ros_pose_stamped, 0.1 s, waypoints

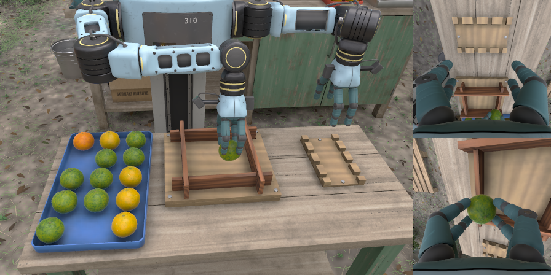R 441 117 140, 30 -1 -96, -96 0 -30, 36, tips 19 -26 130, 19 26 131, -19 26 131, -19 -26 130. L 379 389 200, 0 0 -100, 100 1 0, 100, tips 19 58 131, 19 -58 131, -19 -58 131, -19 58 131. Base. Camera 1055 -17 692, -76 9 -65, 10 99 3
right_pose: {position: {x: 0.4406, y: 0.1165, z: 0.1397}, orientation: {x: -0.699, y: 0.699, z: -0.110, w: 0.101}}
right_gripper: {position: 0.0359}
right_thumb: {thumb_x: 0.0188, thumb_y: -0.0259, thumb_z: 0.1303}
right_index: {index_x: 0.0186, index_y: 0.0262, index_z: 0.1307}
right_middle: {middle_x: -0.0186, middle_y: 0.0265, middle_z: 0.1307}
right_ring: {ring_x: -0.0186, ring_y: -0.0264, ring_z: 0.1305}
left_pose: {position: {x: 0.3793, y: 0.3891, z: 0.2003}, orientation: {x: -0.705, y: -0.709, z: 0.001, w: 0.002}}
left_gripper: {position: 0.0995}
left_thumb: {thumb_x: 0.0186, thumb_y: 0.0577, thumb_z: 0.1312}
left_index: {index_x: 0.0186, index_y: -0.0580, index_z: 0.1310}
left_middle: {middle_x: -0.0186, middle_y: -0.0580, middle_z: 0.1311}
left_ring: {ring_x: -0.0186, ring_y: 0.0579, ring_z: 0.1310}
base: {forward: 0.0000, left: 0.0000, turn_left: 0.000}

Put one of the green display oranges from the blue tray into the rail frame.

right_pose: {position: {x: 0.4336, y: 0.1566, z: 0.0796}, orientation: {x: -0.699, y: 0.698, z: -0.113, w: 0.109}}
right_gripper: {position: 0.0216}
right_thumb: {thumb_x: 0.0186, thumb_y: -0.0187, thumb_z: 0.1282}
right_index: {index_x: 0.0186, index_y: 0.0136, index_z: 0.1274}
right_middle: {middle_x: -0.0186, middle_y: 0.0136, middle_z: 0.1274}
right_ring: {ring_x: -0.0186, ring_y: -0.0143, ring_z: 0.1274}
left_pose: {position: {x: 0.3792, y: 0.3879, z: 0.2001}, orientation: {x: -0.705, y: -0.709, z: 0.001, w: 0.001}}
left_gripper: {position: 0.0993}
left_thumb: {thumb_x: 0.0186, thumb_y: 0.0572, thumb_z: 0.1309}
left_index: {index_x: 0.0186, index_y: -0.0578, index_z: 0.1314}
left_middle: {middle_x: -0.0186, middle_y: -0.0583, middle_z: 0.1310}
left_ring: {ring_x: -0.0186, ring_y: 0.0575, ring_z: 0.1312}
base: {forward: 0.0001, left: -0.0002, turn_left: 0.000}
